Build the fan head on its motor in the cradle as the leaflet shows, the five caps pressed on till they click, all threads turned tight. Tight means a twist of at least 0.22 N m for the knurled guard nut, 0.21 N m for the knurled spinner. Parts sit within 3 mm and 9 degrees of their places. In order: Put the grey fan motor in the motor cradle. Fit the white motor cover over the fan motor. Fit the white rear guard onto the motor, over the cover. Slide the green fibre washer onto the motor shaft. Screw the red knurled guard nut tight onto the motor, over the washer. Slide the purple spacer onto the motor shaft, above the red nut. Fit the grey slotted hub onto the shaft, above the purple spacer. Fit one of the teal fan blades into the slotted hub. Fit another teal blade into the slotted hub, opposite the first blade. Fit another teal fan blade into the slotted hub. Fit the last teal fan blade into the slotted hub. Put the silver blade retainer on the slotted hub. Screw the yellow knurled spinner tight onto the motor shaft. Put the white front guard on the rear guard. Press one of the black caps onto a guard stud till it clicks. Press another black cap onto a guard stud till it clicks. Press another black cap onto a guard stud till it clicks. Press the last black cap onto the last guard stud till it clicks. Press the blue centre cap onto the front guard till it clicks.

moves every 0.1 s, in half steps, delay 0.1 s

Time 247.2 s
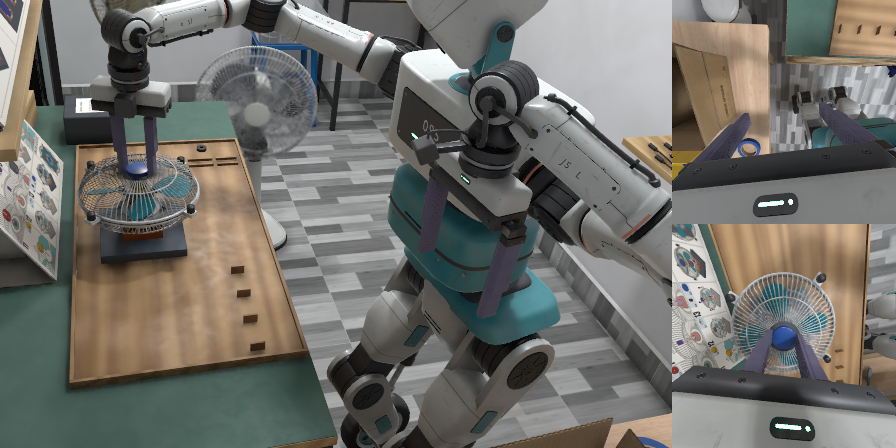C535 R426676526501600501600499494042e476611581 L555643424500600500455500589128e612607385

R498490499
hold
hold
hold
R500496500
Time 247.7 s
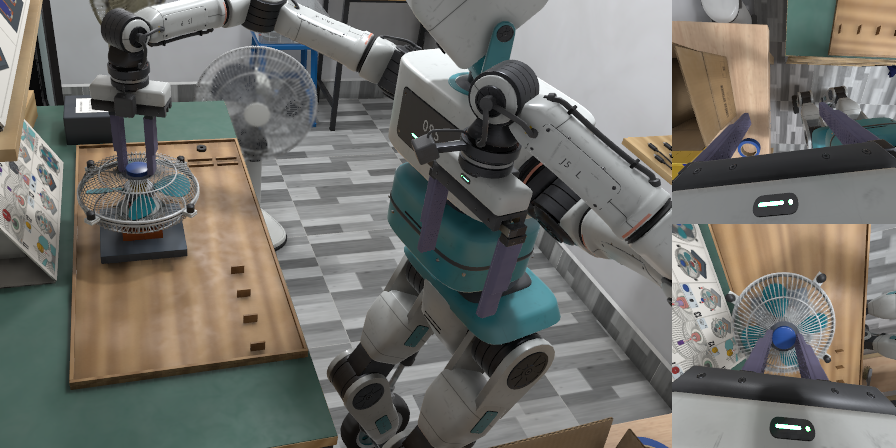C535 R426676526501600501600499494042e476610581 L555643424500600500455500589128e612606385

R500498500499500502512
R500498500
hold
hold
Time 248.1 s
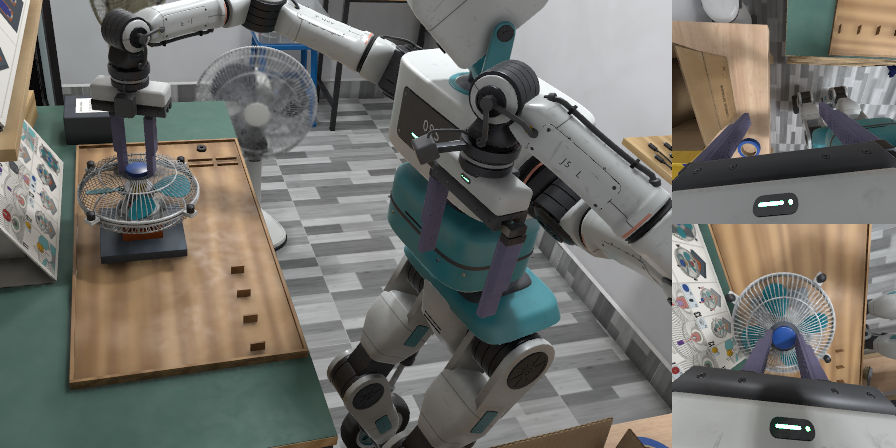C535 R426676525500600500600500494054e476610581 L555643424500600500455500589128e612606385

R502498501
R500474500
R503446502500500500526
R522434507
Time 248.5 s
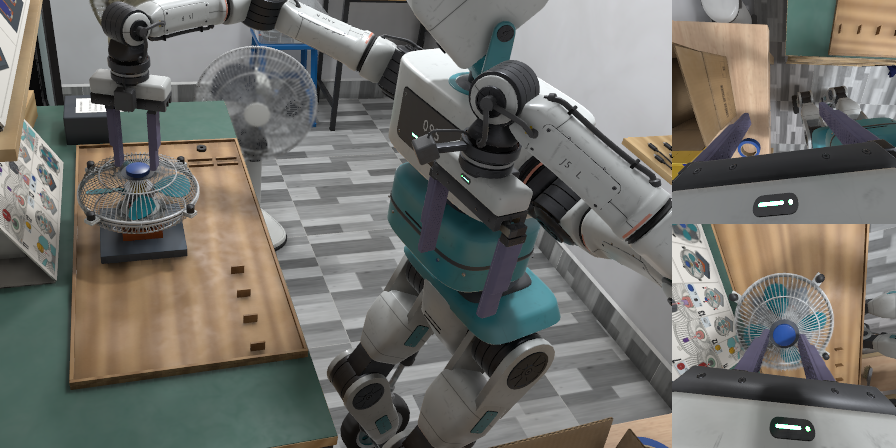C535 R426670526500600500600500494075e476608581 L555643424500600500455500589128e612607385

R545442512
R571468522
R593494529
R604506530501500498500e529500573
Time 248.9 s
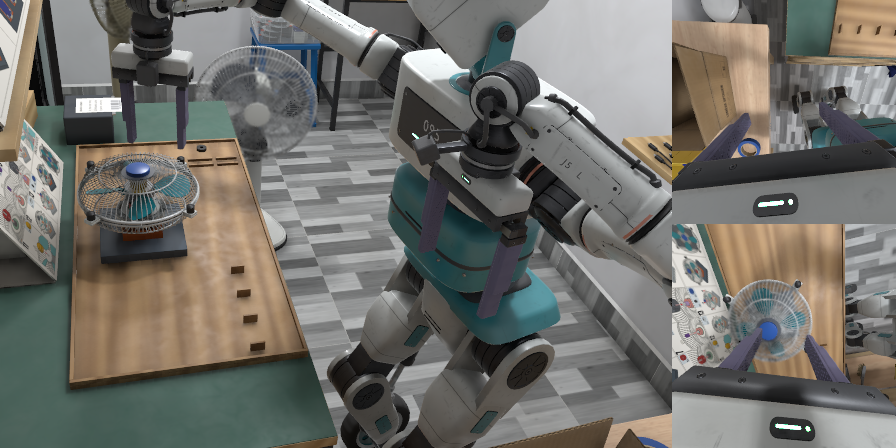C535 R443662531499600500600501494080e481605593 L555643424500600500455500589128e612607385

R600508528e530502564
R580508523
R556506517
R531504508
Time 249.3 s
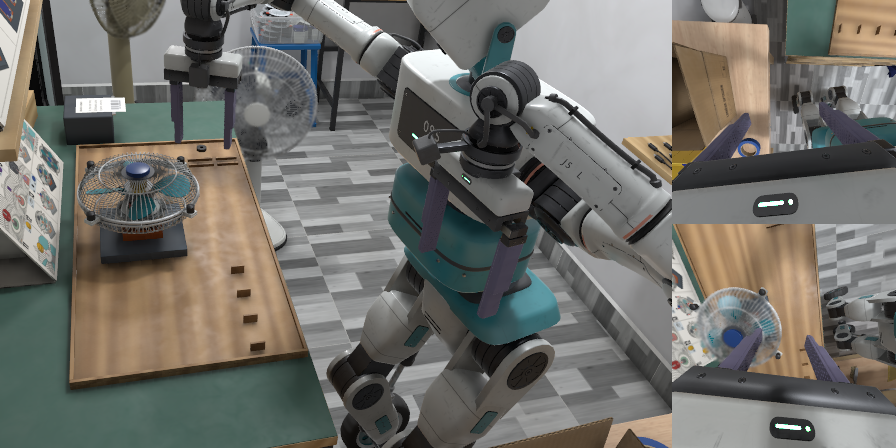C535 R458663535499600500600501494080e486606604 L555643424500600500455500589128e612607385

R514502504
hold
hold
hold
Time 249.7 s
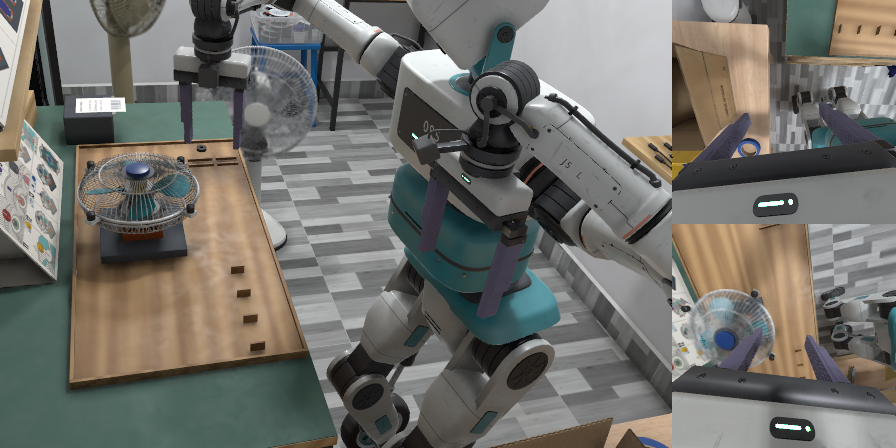C535 R459663535500600500600500494080e487607605 L555643424500600500455500589128e612607385

hold
hold
hold
hold
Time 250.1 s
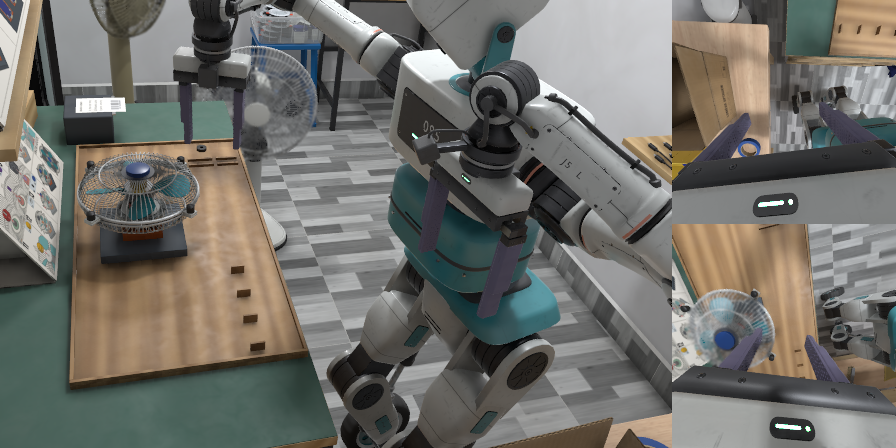C535 R459664535500600500600500494080e487607604 L555643424500600500455500589128e612607385

hold
hold
hold
hold
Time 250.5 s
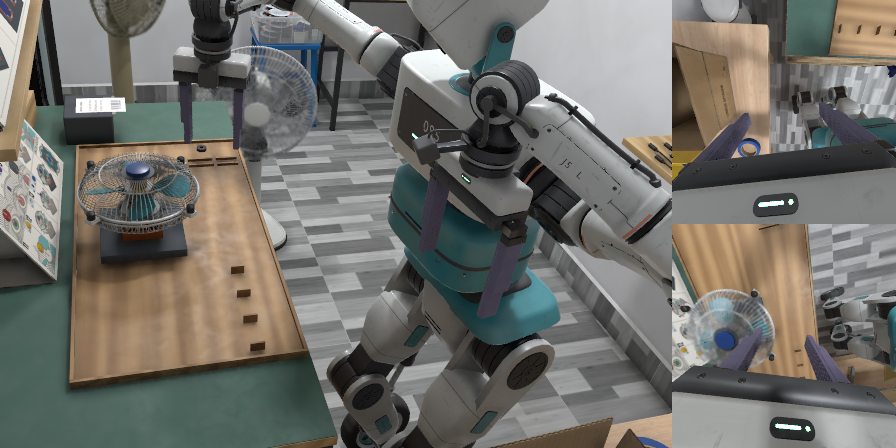C535 R459664535500600500600500494080e487607604 L555643424500600500455500589128e612607385

done
